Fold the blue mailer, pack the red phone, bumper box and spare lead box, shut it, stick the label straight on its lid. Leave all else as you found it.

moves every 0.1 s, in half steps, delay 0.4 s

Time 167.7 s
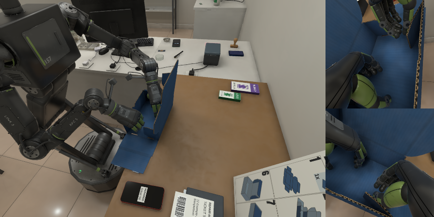C546 R463640368507595530595502470005t514538624i521558625m504557625r487558621l473559609e373629333 L483647391497600498466501594054t515489624i521420625m504419624r487417622l473415609e442607480

hold
Rt500498500
hold
R498500499
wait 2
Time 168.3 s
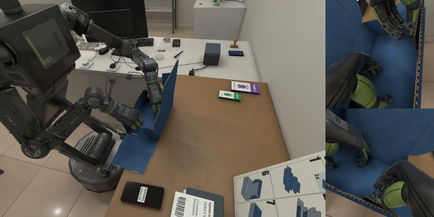C546 R462640370506595531595504470005t515537624i521557625m504557625r487558621l473559609e374629334 L483647391497600498466501594054t515489624i521420625m504419624r487417622l473415609e442607480

hold
hold
hold
hold
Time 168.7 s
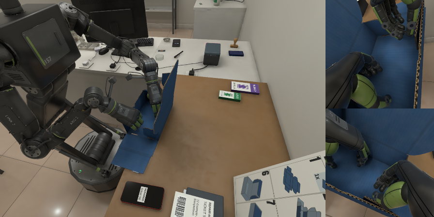C546 R462640369506595531595504470005t516537624i521557625m504557625r487558621l473559609e374629334 L483647391497600498466501594054t515489624i521420625m504419624r487417622l473415609e442607480

Rt499498501
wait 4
R498500499t499500500
hold
R500500500
hold
hold
hold
R500500500
hold
hold
Rt500498500
hold
R499500502
hold
hold
R504500491496500488500
R507500478491502477500t500497501
R500500467490502472500
R489500462491500473500
R482496457494500480500
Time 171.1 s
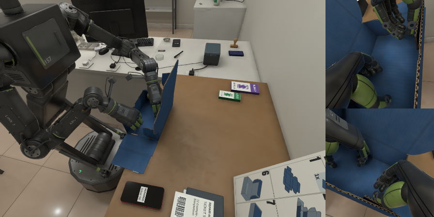C546 R462640369506595531595504470004t515538624i521557625m504557625r487558621l473559609e374629334 L483647391497600498466501594054t515489624i521420625m504419624r487417622l473415609e442607480

R481494456494500487500
R480494454497500491500
R482494455497498493500t500498500i500503500m500503500r500503500l500503500
R481494466491492492500
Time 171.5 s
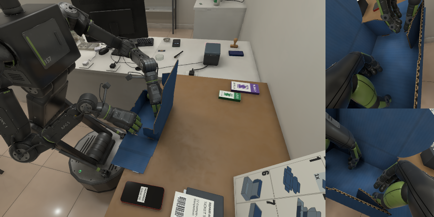C546 R462640363524594525594484469006t515536625i521557625m504557625r487558621l473559609e363629330 L483647391497600498466501594054t515489624i521420625m504419624r487417622l473415609e442607480

R480494480484484487500t500496499i500506500m500505500r500505500l500505500
R478494483481482485500m500504500l500504500
R479492484481482485500t500495500i500505500m500505500r500504500l500505500
R479492484481480485500t500496500i500504500m500504500r500504500l500504500
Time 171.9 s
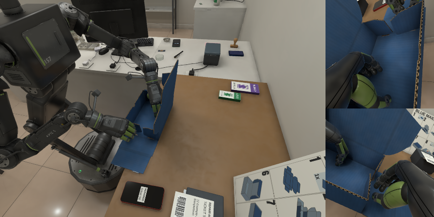C546 R458638353531592522592476471008t515535625i521557625m504558625r487558621l473560609e353626323 L483647391497600498466501594054t515489624i521420625m504419624r487417622l473415609e442607480

R479494484481480485500t500494500i500505500m500506500r500506500l500506500
R479494484481480485500i500504500r500505500
R479494484481480485500t500495500i500505500m500505500r500505500l500505500
R479494484481480485500t500495500i500505500m500504500r500504500l500504500
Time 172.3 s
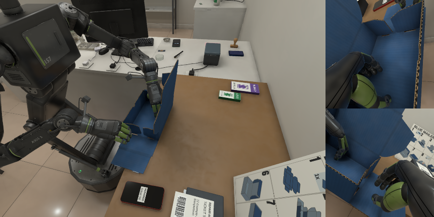C546 R453637348539591514592463487018t515531624i521563625m504563625r487564621l473566609e344620315 L483647391497600498466501594054t515489624i521420625m504419624r487417622l473415609e442607480

R481494485483482486500
R489496491489488491500
R498500496497496498500
hold
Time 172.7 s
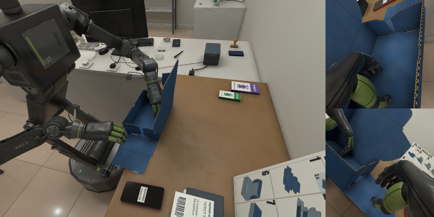C546 R448635344548588508587452507030t514525624i521569625m504570625r487570621l473572609e335611307 L483647391497600498466501594054t515489624i521420625m504419624r487417622l473415609e442607480

hold
hold
hold
R503500502
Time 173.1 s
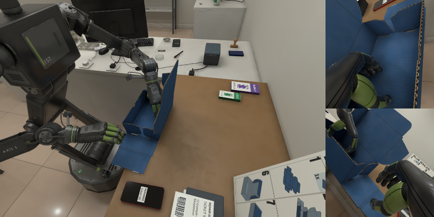C546 R445634342553584505582447519037t514521624i521573625m504572625r487573621l473575609e331605303 L483647391497600498466501594054t515489624i521420625m504419624r487417622l473415609e442607480

R505498503
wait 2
R502500501
hold
R497504501496496495500t501497500i500503500m500503500r500503500l500503500
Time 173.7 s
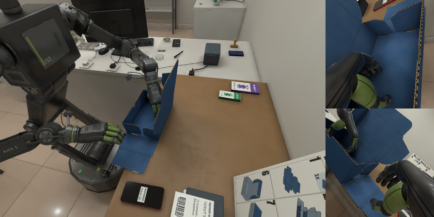C546 R446634342553585505583447519037t514521624i521573625m504572625r487573621l473575609e331606303 L483647391497600498466501594054t515489624i521420625m504419624r487417622l473415609e442607480

R488514500487488487500
R481522500482482483500t500495500i500505500m500505500r500505500l500505500
R478522500482480481500i500503500
R478522500480480480500t500495500i500505500m500505500r500505500l500505500
R478522500480480480500r500504500
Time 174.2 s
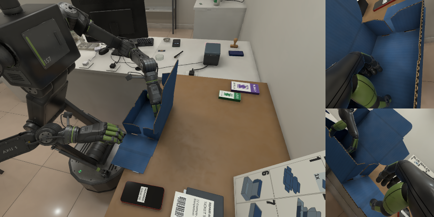C546 R445635342555583505581445522040t515520624i521574625m504574625r487574621l473576609e330605304 L483647391497600498466501594054t515489624i521420625m504419624r487417622l473415609e442607480

R481522500480480480500t500494500i500505500m500505500r500506500l500505500
R481522500480480482500t500496500m500504500r500504500
R490534493485484486500t500497500i500503500m500503500r500503500l500503500
R507554486491490492500
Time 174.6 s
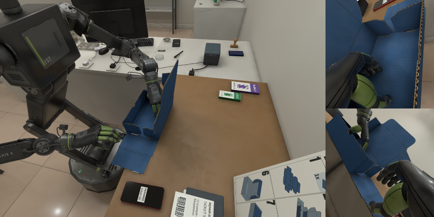C546 R440639342567574502567438542050t515514624i521580625m504579625r487580621l473582609e324603305 L483647391497600498466501594054t515489624i521420625m504419624r487417622l473415609e442607480

R529552481495496497500m500501500
R549524480
R554500483500500500500
R553488485
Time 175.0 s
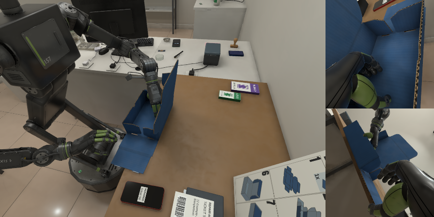C546 R437646340576565503552437557059t515510624i521584625m504584625r487585621l473587609e320603307 L483647391497600498466501594054t515489624i521420625m504419624r487417622l473415609e442607480

R539470492
R522442503
R512426510
R513424513
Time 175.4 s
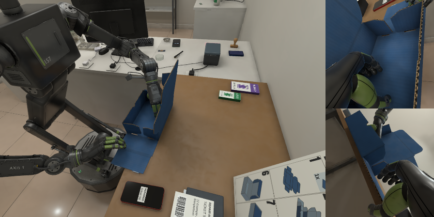C546 R447650336577564503550437559060t515510624i521584625m504584625r487585621l473587609e329608306 L483647391497600498466501594054t515489624i521420625m504419624r487417622l473415609e442607480

R516428523
R516432534
R516438544
R519444551
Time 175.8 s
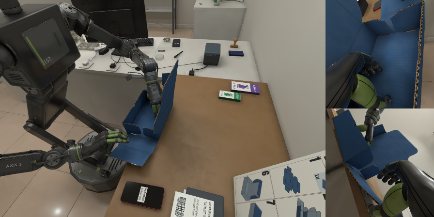C546 R451638337577564503551437559061t516509624i521584625m504584625r487585621l473587609e334603301 L483647391497600498466501594054t515489624i521420625m504419624r487417622l473415609e442607480

R520452556
R523458560
R528466564t499502501
R533476567
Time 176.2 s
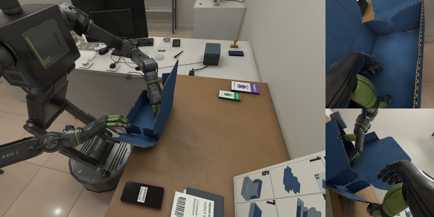C546 R454624344577564502551437559061t515508624i521584625m504584625r487585621l473587609e338599296 L483647391497600498466501594054t515489624i521420625m504419624r487417622l473415609e442607480

R535486564t500503500
R535496552e556530525
R531506544t501503500
R522518543t501504500
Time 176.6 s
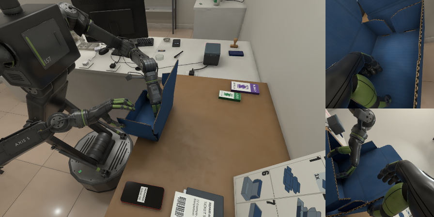C546 R459616357577564502551437559062t514507625i521584625m504584625r487585621l473587609e348602296 L483647391497600498466501594054t515489624i521420625m504419624r487417622l473415609e442607480

R515530539t502505500
R512540532t504506500
R509550523
R505554510t505503500
